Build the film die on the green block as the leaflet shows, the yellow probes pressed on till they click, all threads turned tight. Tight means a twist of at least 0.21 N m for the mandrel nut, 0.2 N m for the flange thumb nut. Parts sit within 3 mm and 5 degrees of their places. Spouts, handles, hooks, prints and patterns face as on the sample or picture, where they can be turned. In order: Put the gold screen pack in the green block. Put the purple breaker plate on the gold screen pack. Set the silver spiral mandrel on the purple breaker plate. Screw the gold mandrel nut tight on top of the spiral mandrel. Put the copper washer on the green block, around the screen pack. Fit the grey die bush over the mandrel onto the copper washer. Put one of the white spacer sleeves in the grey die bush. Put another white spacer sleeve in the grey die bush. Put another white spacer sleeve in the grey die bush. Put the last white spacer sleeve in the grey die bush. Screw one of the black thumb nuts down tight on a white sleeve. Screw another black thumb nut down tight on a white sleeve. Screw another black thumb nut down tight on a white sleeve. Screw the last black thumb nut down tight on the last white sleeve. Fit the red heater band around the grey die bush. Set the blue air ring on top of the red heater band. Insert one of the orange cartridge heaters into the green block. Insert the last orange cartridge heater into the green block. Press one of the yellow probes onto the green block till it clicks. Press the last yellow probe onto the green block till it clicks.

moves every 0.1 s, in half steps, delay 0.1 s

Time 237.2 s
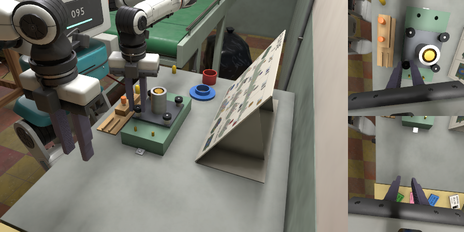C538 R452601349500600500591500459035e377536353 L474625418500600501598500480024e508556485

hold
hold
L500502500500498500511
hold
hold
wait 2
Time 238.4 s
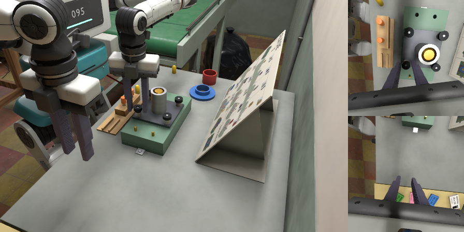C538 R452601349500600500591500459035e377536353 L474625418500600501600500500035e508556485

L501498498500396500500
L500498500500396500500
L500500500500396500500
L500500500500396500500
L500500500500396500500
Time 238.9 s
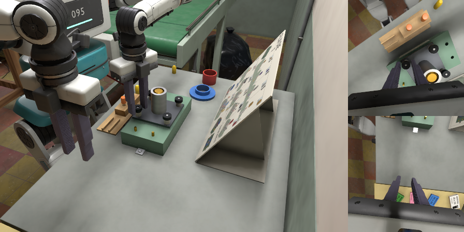C538 R452601349500600500591500459035e377536353 L474625418500600500556500583035e507552485

L500500500500396500500
L500500500500396500500e496482502
L500498500499396502500
L500500500500396500500
L500500500500396500500
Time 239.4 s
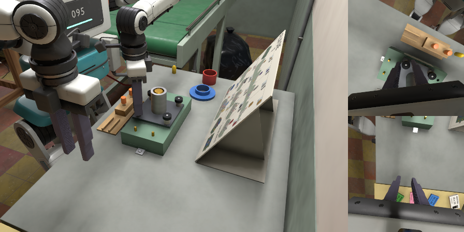C538 R452601349500600500591500460035e377536353 L474625418499600500463500593035e506548486

L498500499500396500500e492476502
L500498500500396500500
L500498500500396500500
L500500500500396500500
L500500500500396500500
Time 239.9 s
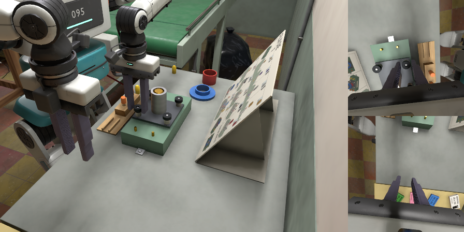C538 R452601349500600500591500459035e377536353 L474625418500600500402500521035e504542486

L500500500500396500500
L500500500500396500500e485472498
L500500500500396500500
L500498500500396500500
L500500500500396500500
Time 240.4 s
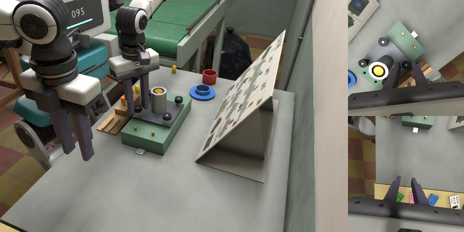C538 R452601349500600500591500460035e377536353 L474625418500600500428500430035e501535486

L500500500500396500500
L498500499500396500500
L500500500500396500500
L500500500500396500500
L500498500500404500500e471470494
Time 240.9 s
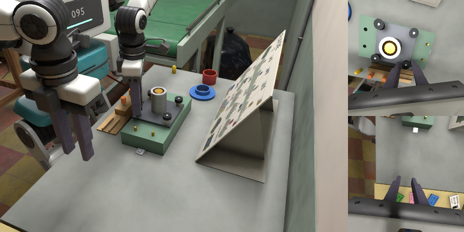C538 R452601349500600500591500460035e377536353 L474625418500600500518500402035e495529485

L500498500500440500500
L500500500500478500500
hold
hold
L500500500500502500465
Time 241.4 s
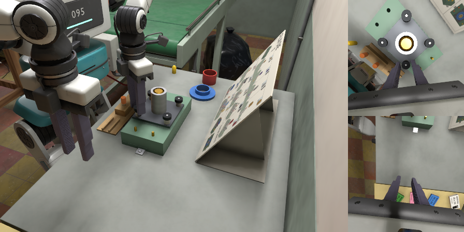C538 R452601349500600500591500459035e377536353 L474625418501600500552500415035e493526484

hold
hold
hold
L500500500500508500500
L500500500500546500500
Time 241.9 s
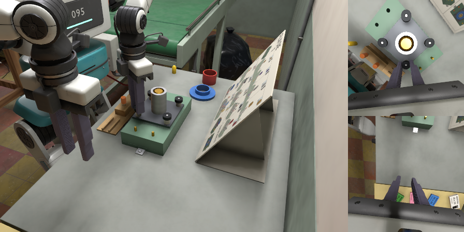C538 R452601349500600500591500460035e377536353 L474625418501600500551500414024e493526484

L500500500500586500500
L500500500500604500500
L500500500500608500500
L500500500500610500500
L500500500500610500500
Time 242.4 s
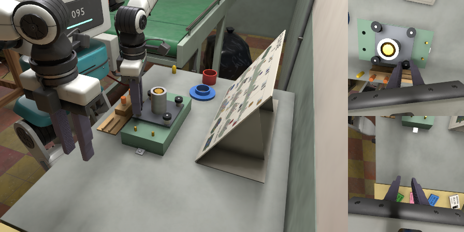C538 R452601349500600500591500460035e377536353 L474625418500600500470500404024e499534485

L500500500500610500500
L500500500500610500500
L500500500500608500500e510518499
L500500500498608499500
L500500500498610499500
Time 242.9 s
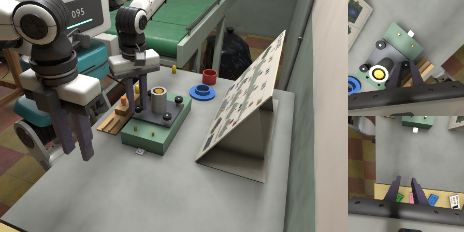C538 R452601349500600500591500460035e377536353 L474625418500600500403500476024e503540486

L500500500500610500500
L500500500500610500500
L500500500500610500500
L500500500500610500500
L500500500498608499500e504514500
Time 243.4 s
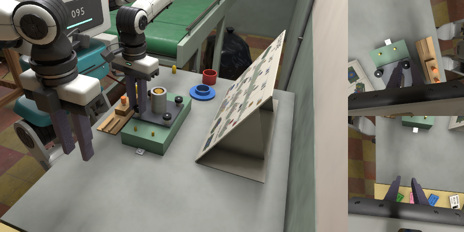C538 R452601349500600500591500459035e377536353 L474625418499600500429500571024e506547486

L500500500498610499500
L500500500500610500500
L500500500500610500500
L500500500498610499500
L500500500498610499500
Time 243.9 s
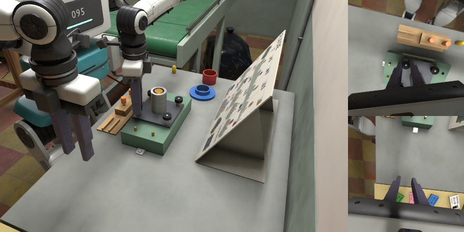C538 R452601349500600500591500459035e377537353 L474625418499600500524500597024e508552486

L500500500500610500500e501506498
L500500500500608500500
L500500500500608500500
L500500500500610500500
L500500500500602500500
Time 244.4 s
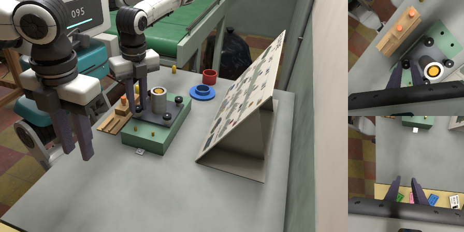C538 R452601349500600500591500460035e377536353 L474625418500600501595500530024e508555485

L500500500500564500500
L500500500500524500500
hold
hold
L500500500500500500511
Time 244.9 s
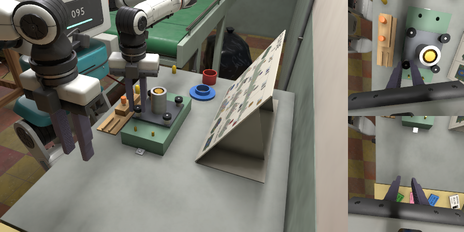C538 R452601349500600500591500459035e377536353 L474625418500600501600500491024e508556485

hold
hold
hold
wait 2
L500500500500492500500
L500500500500456500500
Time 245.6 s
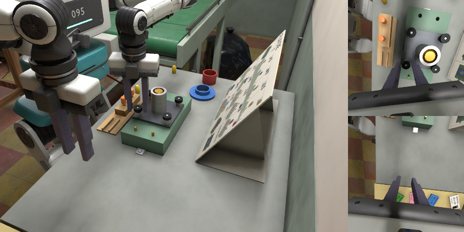C538 R452601349500600500591500459035e377536353 L474625418500600501600500492035e508556485

L500500500500418500500
L500500500500400500500e498482503
L500500500500396500500
L500500500500396500500
L500500500500396500500
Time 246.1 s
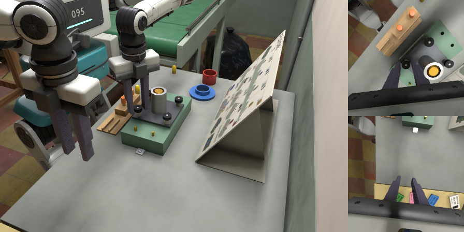C538 R452601349500600500591500459035e377536353 L474625418500600500575500566035e508553485

L500498500500396500500
L500500500500396500500
L500500500500396500500
L500500500500396500500e496482502
L500500500499396502500
